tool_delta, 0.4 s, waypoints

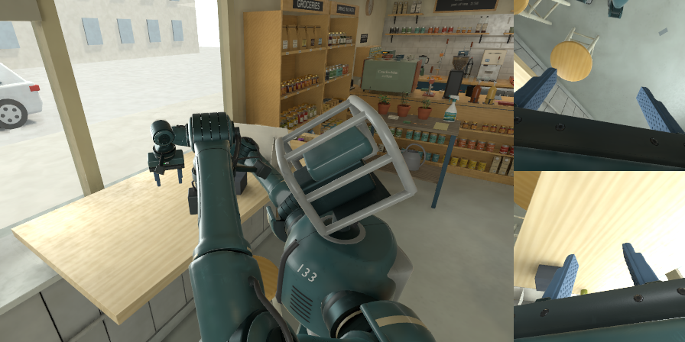R -312 470 913, -11 94 31, -96 -1 -30, 62. L -71 347 423, 0 100 0, 18 0 -98, 110. Base. Camera 1739, -1 43 90, 100 1 0

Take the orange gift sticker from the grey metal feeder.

R500499499500500500500 L502500500500500500500 B518506476
